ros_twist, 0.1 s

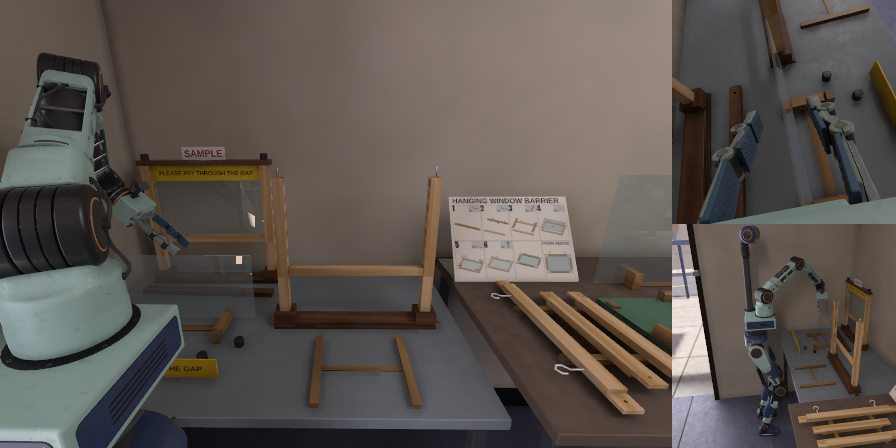R 517 116 251, -2 -71 -70, -100 -1 4, 56. Base. Camera -335 -364 582, 95 2 -30, 2 -100 -1

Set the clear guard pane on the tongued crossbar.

twist: {linear: {x: 0.005, y: -0.046, z: -0.087}, angular: {x: 0.08, y: -0.02, z: -0.01}}
gripper: {position: 0.024}
cmd_vel: {linear: {x: 0.000, y: 0.000}, angular: {z: 0.00}}
